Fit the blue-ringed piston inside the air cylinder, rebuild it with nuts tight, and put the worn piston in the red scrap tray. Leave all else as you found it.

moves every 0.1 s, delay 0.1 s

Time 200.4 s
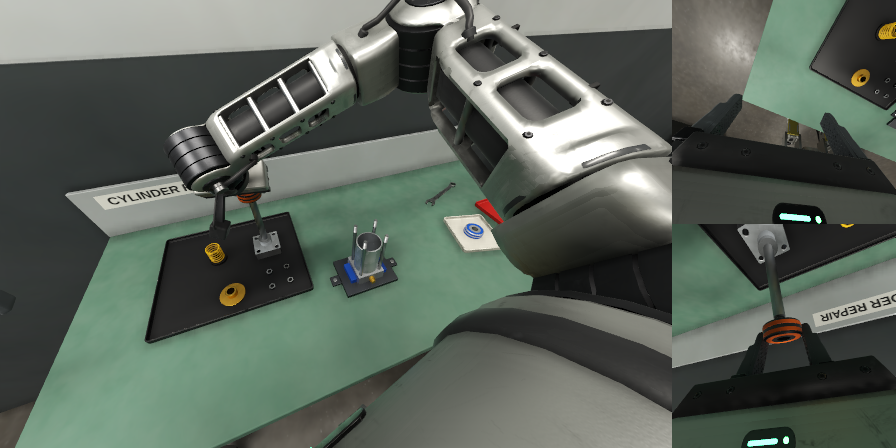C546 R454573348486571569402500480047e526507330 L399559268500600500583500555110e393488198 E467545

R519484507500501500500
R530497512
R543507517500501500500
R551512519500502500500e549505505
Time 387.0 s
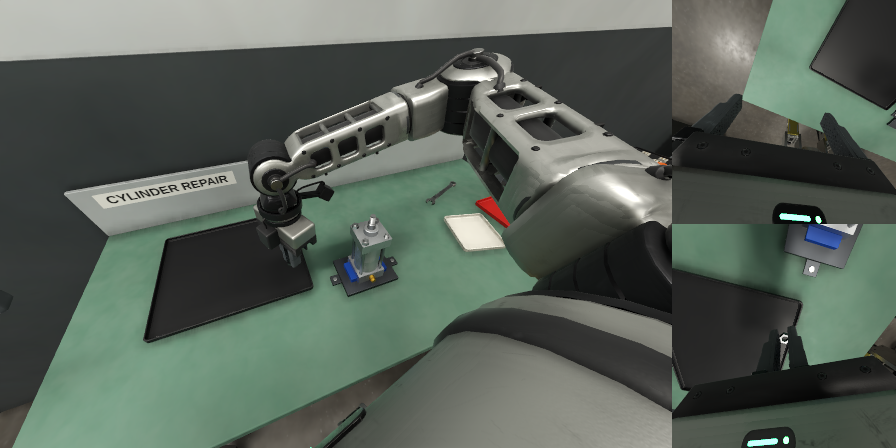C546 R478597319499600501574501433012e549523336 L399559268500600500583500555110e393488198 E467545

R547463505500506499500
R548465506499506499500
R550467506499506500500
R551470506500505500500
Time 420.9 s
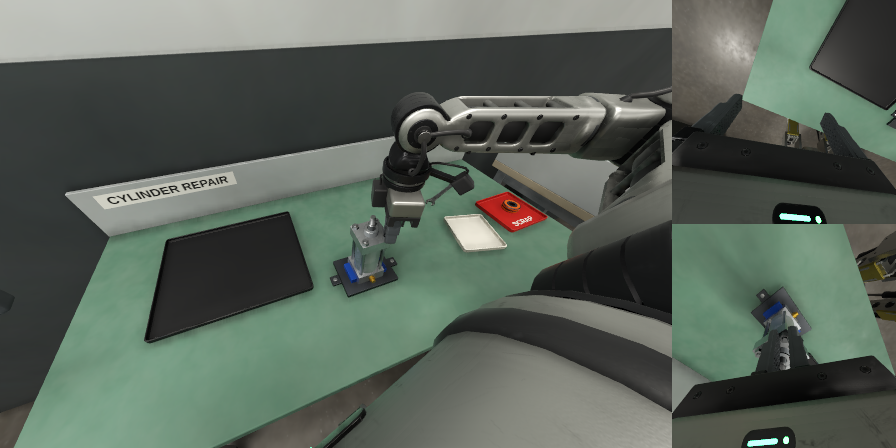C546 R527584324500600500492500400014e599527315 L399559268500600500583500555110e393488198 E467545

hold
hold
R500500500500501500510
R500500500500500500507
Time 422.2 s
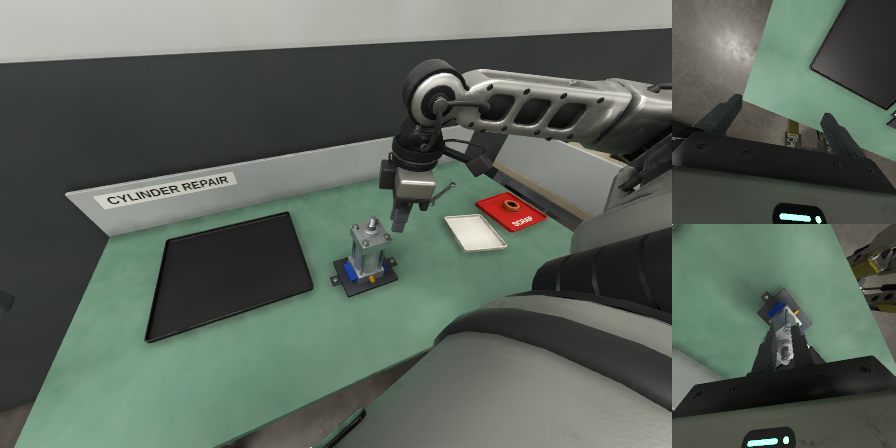C546 R529575325500600500490500401021e600527314 L399559268500600500583500555110e393488198 E467545

R548492516500480500540
R553496517500478500540
R551496516500478499540e517521468
R541497513500482499518
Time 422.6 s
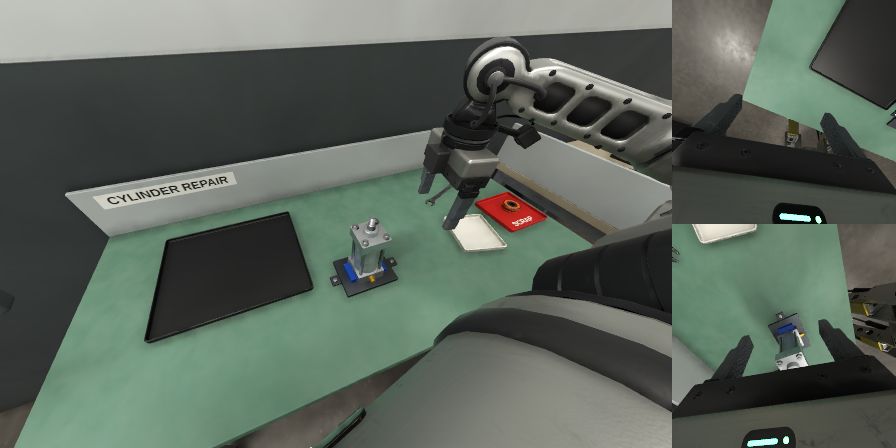C546 R550570332499600500520500402103e611534300 L399559268500600500583500555110e393488198 E467545

R529498509500487499500
R516499505500493499500
R506500502
R501500501
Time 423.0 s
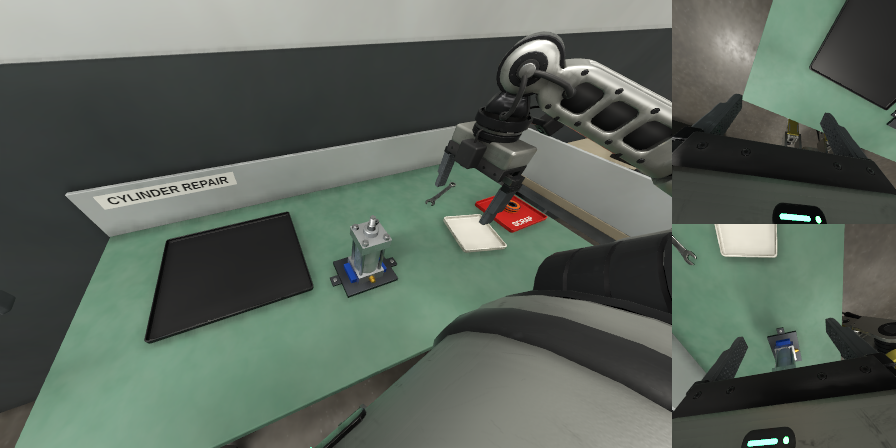C546 R561570335500600500536500407110e614539293 L399559268500600500583500555110e393488198 E467545

hold
hold
hold
hold
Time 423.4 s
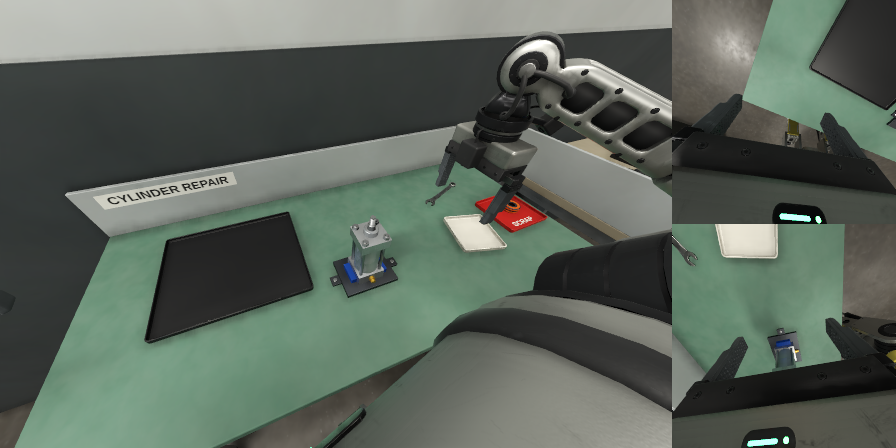C546 R561570335500600500536500407110e614539293 L399559268500600500583500555110e393488198 E467545

hold
hold
hold
hold
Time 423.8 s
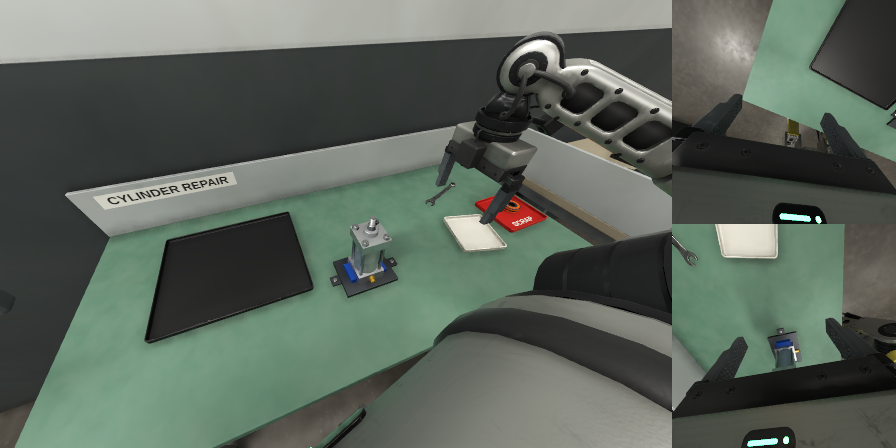C546 R561570335500600500536500407110e614539293 L399559268500600500583500555110e393488198 E467545

done
